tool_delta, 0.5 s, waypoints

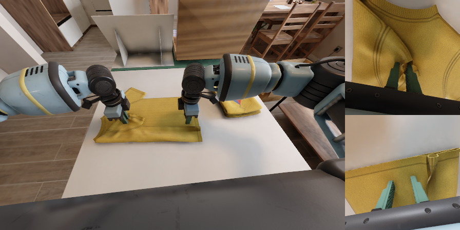R 66 429 295, 0 100 0, 8 0 -100, 36. L -210 426 282, 1 100 0, -8 0 100, 15. Base. Head -6 54. Camera 1244, 0 81 58, 100 0 0

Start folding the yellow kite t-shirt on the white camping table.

R500500501500500500500 L500495500500500500492 B500500500
